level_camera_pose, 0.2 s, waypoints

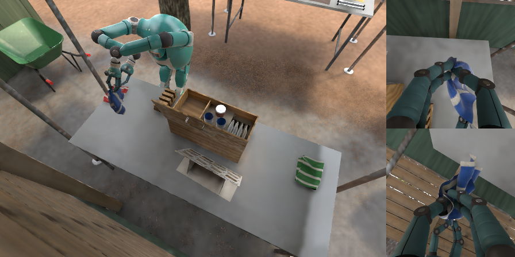R -553 1061 973, -49 42 -76, 82 52 -25, 0, tips 0 -5 147, 12 2 146, -12 5 148. L -544 983 847, -27 79 -55, -90 -1 44, 0, tips 0 13 145, 12 -2 146, -12 -3 146. Base. Camera 1382, -3 87 49, 100 3 0
R362765493451542424582552475000t500500500i500500500m500500500 L364746462473579445410499544000t500500500i500500500m500500500 B500500500

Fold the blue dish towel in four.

R358761495451548427579560487001t500531479i500478487m500474485 L367749461474580446410500544000t500484492i500511494m500512494
